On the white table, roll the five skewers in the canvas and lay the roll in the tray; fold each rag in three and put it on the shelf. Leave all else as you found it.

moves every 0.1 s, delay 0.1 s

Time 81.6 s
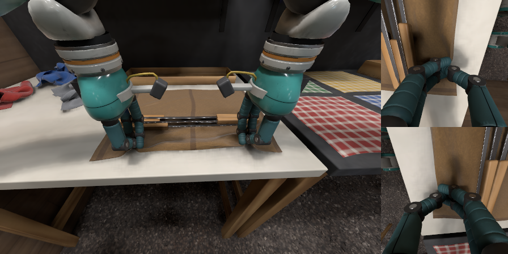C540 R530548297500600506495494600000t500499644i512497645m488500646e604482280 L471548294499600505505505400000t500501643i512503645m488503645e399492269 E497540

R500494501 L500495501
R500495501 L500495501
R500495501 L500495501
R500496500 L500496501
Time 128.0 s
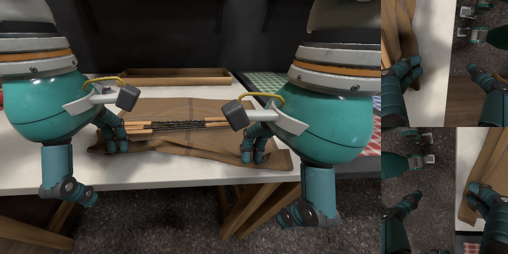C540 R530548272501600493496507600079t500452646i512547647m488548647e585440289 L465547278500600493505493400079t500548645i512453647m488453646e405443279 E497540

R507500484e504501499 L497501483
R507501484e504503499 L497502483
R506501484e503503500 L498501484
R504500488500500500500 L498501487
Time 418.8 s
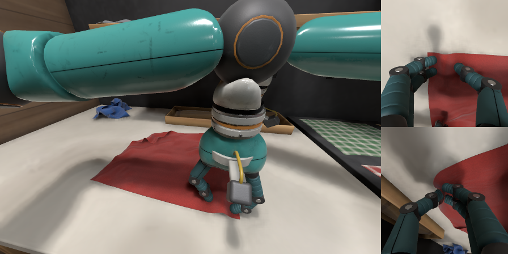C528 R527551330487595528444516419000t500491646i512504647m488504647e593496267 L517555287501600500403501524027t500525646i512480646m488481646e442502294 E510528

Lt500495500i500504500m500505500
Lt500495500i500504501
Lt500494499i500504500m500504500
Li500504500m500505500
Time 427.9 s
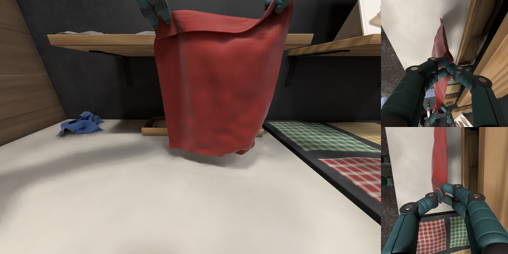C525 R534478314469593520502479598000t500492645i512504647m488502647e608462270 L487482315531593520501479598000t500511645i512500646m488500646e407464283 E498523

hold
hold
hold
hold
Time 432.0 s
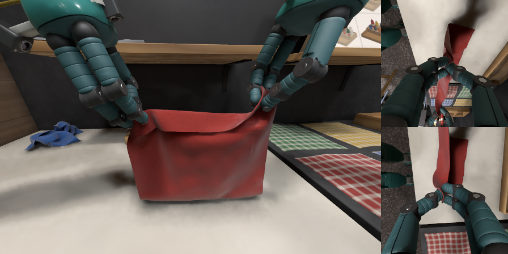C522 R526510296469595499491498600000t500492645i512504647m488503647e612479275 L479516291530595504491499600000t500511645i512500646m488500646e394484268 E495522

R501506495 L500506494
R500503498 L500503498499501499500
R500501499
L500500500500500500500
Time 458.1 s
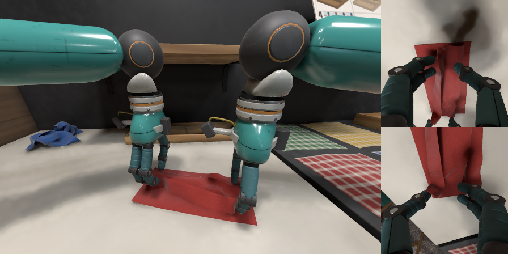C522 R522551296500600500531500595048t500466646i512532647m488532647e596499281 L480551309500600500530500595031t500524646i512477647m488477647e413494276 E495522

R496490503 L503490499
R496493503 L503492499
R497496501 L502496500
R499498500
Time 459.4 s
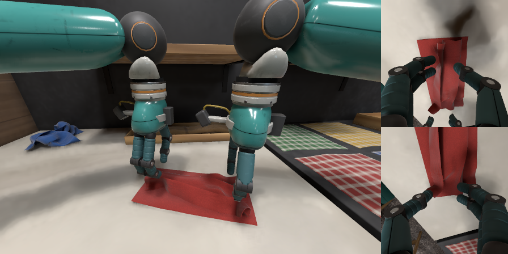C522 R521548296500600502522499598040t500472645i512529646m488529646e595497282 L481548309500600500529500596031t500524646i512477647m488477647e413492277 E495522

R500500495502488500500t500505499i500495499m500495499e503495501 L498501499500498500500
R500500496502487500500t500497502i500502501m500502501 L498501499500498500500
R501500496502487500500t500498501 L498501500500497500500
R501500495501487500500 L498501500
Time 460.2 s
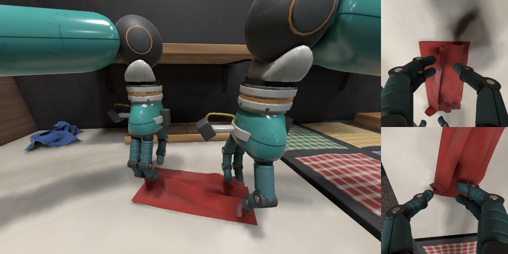C522 R521548292498600507484493598039t500471646i512528647m488528647e597495282 L479549309500600500522500598031t500524646i512477647m488477647e412493276 E495522

R501500496502487500500 L498501500500498500500
R500501496502488500500 L499501499500498500500
R500502495502488500500 L499501499500498500500
R500503496502488500500 L498503500500498500500
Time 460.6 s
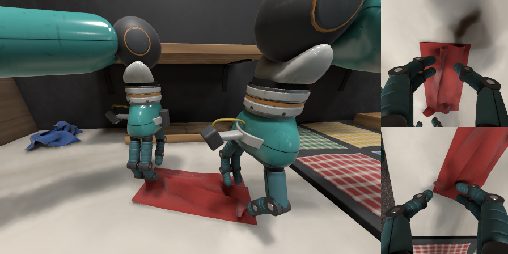C522 R521548290496599510465490593039t500471646i512528647m488528647e598494281 L479550309500600500519500598031t500524646i512477647m488477647e411493276 E495522

R500506498502488501500 L499505500
R501509499503488502500 L499507500
R501510499504488502500 L500509500
R501510500503489502500 L500509500
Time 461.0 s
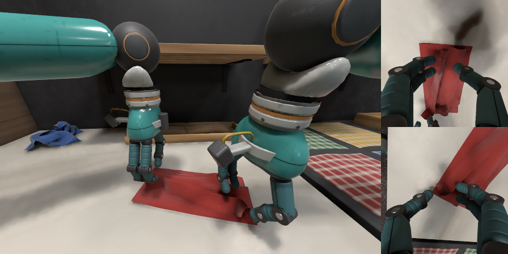C522 R521551290492599513449485584039t500471646i512528647m488528647e601495280 L478552309500600500518500598031t500524646i512477647m488477647e411495275 E495522

R500510500502494501500 L500510500
R499508501501498501500 L500509500
R499506501 L500507500
R499503501500500500500 L500504500
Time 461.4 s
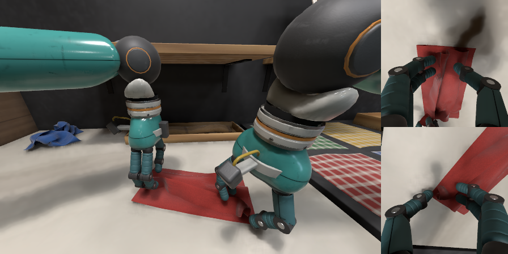C522 R521555290490598514444482581039t500471646i512528647m488528647e602497278 L478556309500600500518500598031t500524646i512477647m488477647e411496275 E495522

hold
hold
Rt500503500i500497500m500497500 Lt500497500i500503500m500503500
R500501500t500505500i500495500m500495500 Lt500494500i500506500m500506500
Rt500505500i500495500m500495500
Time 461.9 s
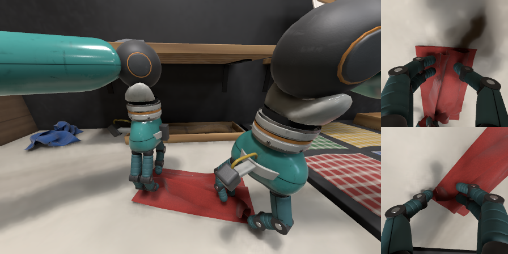C522 R521555290490598514444482581037t500472646i512526647m488526647e602497278 L478557309500600500518500598028t500523646i512478647m488478647e412497274 E495522

R500500500t500505500i500495500m500495500 Lt500494500i500506500m500506500
Rt500505500i500495500m500495500 Lt500494500i500506500m500506500
Rt500505500i500495500m500495500 Lt500494500i500506500m500506500
Rt500505500i500495500m500495500 Lt500494500i500506500m500506500
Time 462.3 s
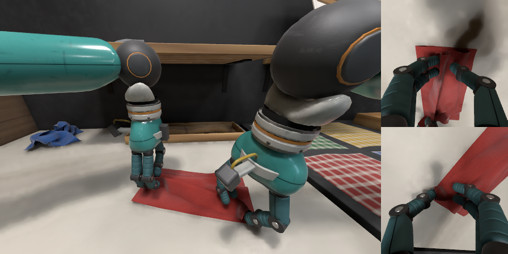C522 R521555290490598514444482581023t500480646i512520647m488520647e602497278 L478557309500600500518500598012t500515646i512486647m488486647e411497274 E495522

Rt500505500i500495500m500495500 Lt500494500i500506500m500506500
Rt500505500i500495500m500495500 Lt500494500i500506500m500506500
Rt500505500i500495500m500495500 Lt500494500i500506500m500506500
Rt500505500i500495500m500495500 Lt500494499i500506499m500506499
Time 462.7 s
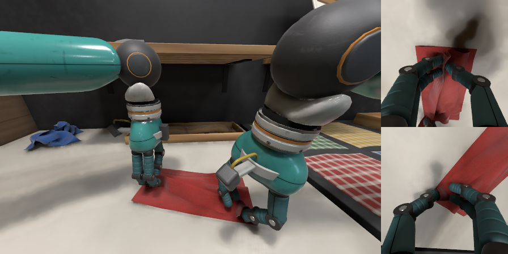C522 R521555290490598514444482581013t500485646i512515647m488515647e602497278 L478557309500600500518500598001t500509646i512491647m488492647e411497274 E495522

Rt500505500i500495500m500495500 Lt500493499i500507499m500507499
Rt500505500i500494500m500495500 Lt500495498i500505498m500505498
Rt500505500i500494500m500495500 Lt500485492i500513494m500512494
Rt500505500i500494500m500494500 Lt500475486i500521490m500520490
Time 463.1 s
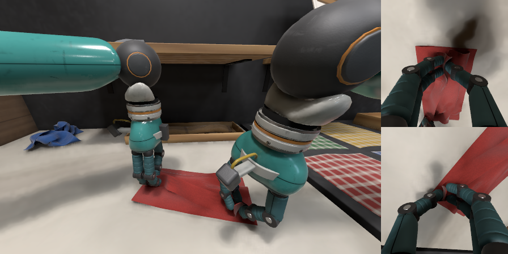C522 R521555290490598514444482581002t500491646i512509647m488509647e602497278 L478557309500600500518500598000t500509647i512492648m488493648e411497274 E495522

Rt500505500i500494500m500494500 Lt500471483i500524488m500523488
Rt500506500i500494500m500494500
Rt500504498i500496498m500496498
Rt500515492i500488494m500488494
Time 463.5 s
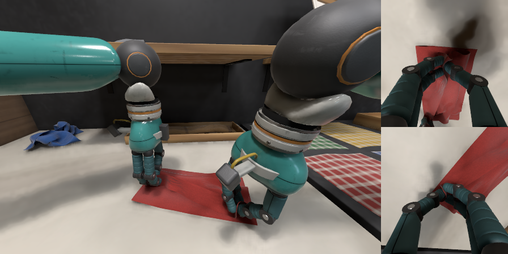C522 R521555290490598514444482581000t500495646i512504647m488505647e602497278 L478557309500600500518500598000t500508647i512492648m488494647e411497274 E495522

Rt500524486i500480490m500480490
Rt500528483i500477488m500477488
hold
Rt500526484
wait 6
R501500499
hold
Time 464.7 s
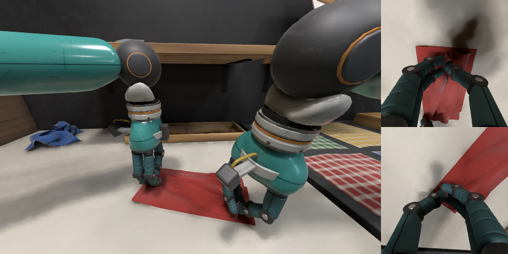C522 R521555290490598514444482581000t500496645i512503647m488504647e602497278 L478557309500600500518500598000t500508647i512492648m488494647e411497274 E495522

hold
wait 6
R500499501500499500500 L500499501
R500497503500498500500 L500498502501500500500
R501495505500496500500 L501495502502500499500
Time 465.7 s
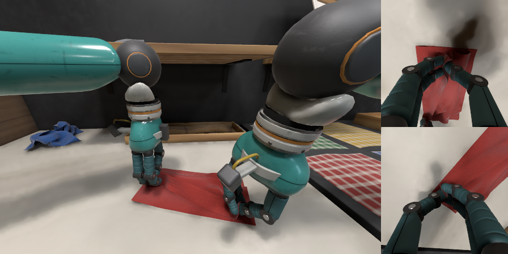C522 R521555290490598514443482580000t500496645i512503647m488504647e602497278 L478556309500600500518500598000t500508647i512492648m488494647e412496275 E495522

R501493507501495500500 L501494503503500499500i500524487
R501491507501495499500 L501493504503500500500
R501491507501495499500 L501493504503500500500
R501492508501495500500 L501493504503500499500
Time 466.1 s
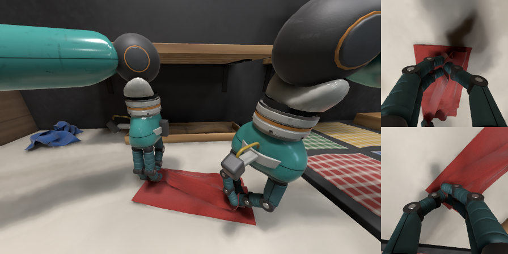C522 R521551293489598515437482575000t500496645i512502647m488504647e603494279 L479553311501600505518495598000t500508647i512492648m488494647e411495275 E495522

R501492507500494500500 L501493504503500499500e497493500
R501492507500494500500 L500494504503500499500
R501492508501495500500i500480489 L500494504504500500500
R502495509502495499500 L501497504505500499500
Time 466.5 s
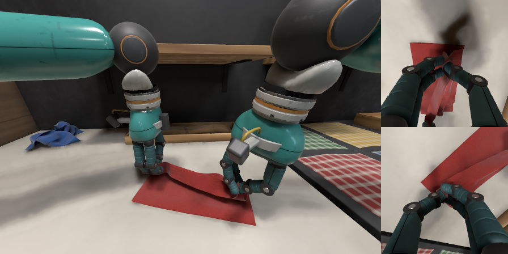C522 R522548296488598514431482570000t500496645i512502647m488504647e604491279 L479551312502600509518490598000t500508646i512493648m488494647e410493275 E495522

R502495510503494498500 L501496506506500499500
R502496509504494498500 L501497506506500499500
R502496510505494498500 L501498506507500499500
R502497510504494498500 L501499506507500499500
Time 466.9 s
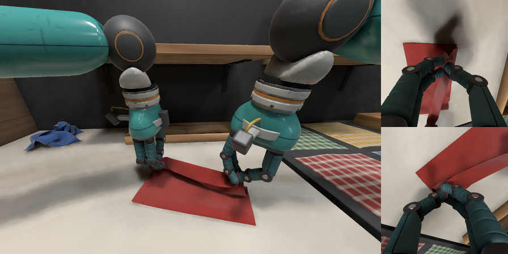C522 R523546300489598518425480563000t500496645i512502647m488504647e604488280 L479549315503598518517481597000t500508646i512493648m488494647e409493274 E495522

R502497510504494498500 L501498506506500499500
R502496510504494498500 L501498506506500498500
R502496510504494498500 L501499507507500498500
R502498509504494498500 L501500506507500499500
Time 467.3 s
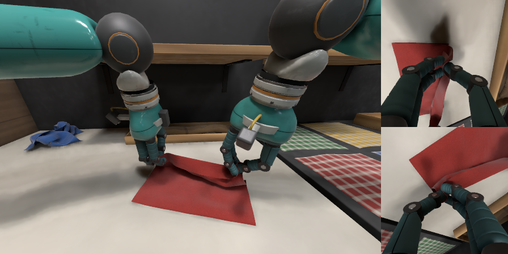C522 R524545305490597523419479554000t500497645i512502647m488504647e604487280 L480549318505596528517471594000t500508646i512493648m488494647e407493273 E495522

R502500509505494498500 L501501506507500499500
R502502509506494497500 L501502506508500499500
R502504509507494497500 L501503505508500499500
R502505509507494497500 L501504504508500498500
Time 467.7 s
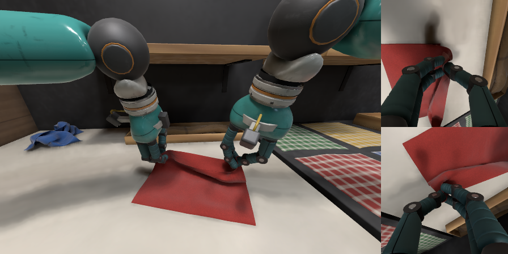C522 R525545310492595532413478543000t500497645i512502647m488504647e604486280 L480549321507591540516459590000t500508646i512493648m488494647e406495272 E495522

R502506508507495497500 L501504504508500498500
R501504506506496498500 L500503504507500499500
R501503504504497499500 L500503502504500500500
L500502501502500500500
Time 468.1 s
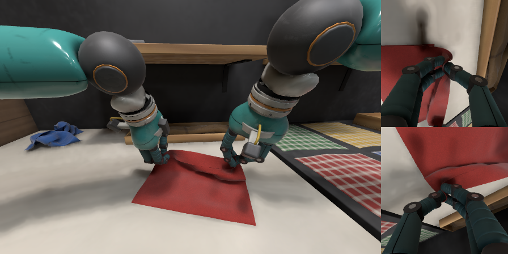C522 R525547313492592539409477536000t500497645i512502647m488504647e604487280 L481551323509587549515450585000t500508646i512493648m488494647e405497271 E495522

hold
hold
R500498500499501500500 L500499500
R500496500 L500499500499500500500
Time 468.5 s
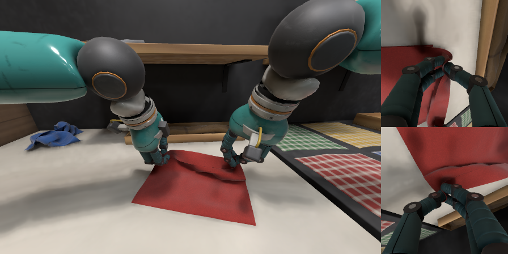C522 R525547313493592539410478536000t500497645i512502647m488504647e604487280 L481551323509587549515450585000t500508646i512493648m488494647e404497271 E495522

R499493501498501501500 L500498500
R499491501497502501500 L500498500499500500500
R499490501497502501500e499491502 L500498501499500500500
R499491501497502501500e500491502 L500498501498500500500
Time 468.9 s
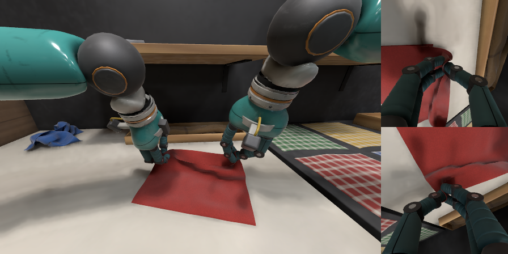C522 R525543313492593535411478539000t500497645i512502647m488504647e604485280 L481550323509587548515451586000t500508646i512493648m488494647e405497271 E495522

R499491501497502501500 L500498500
R499491501497502501500 L500499500499500501500
R499490502498502502500 L500498501499500501500
R499490503498503502500 L500498501498500500500
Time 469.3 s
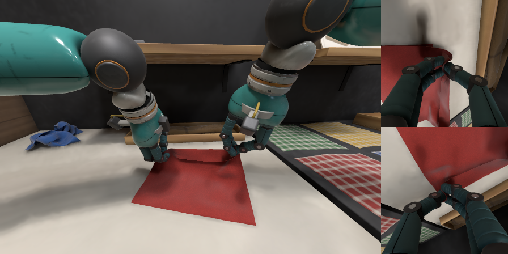C522 R525539314491594532413477543000t500497645i512502647m488504647e604482281 L481549324508589546516454587000t500508646i512493648m488494647e405496272 E495522

R499491504498503501500 L501499501498500500500
R499492504498503501500 L500499501498500500500
R500494503498503501500
R500495502499502501500 L500499501
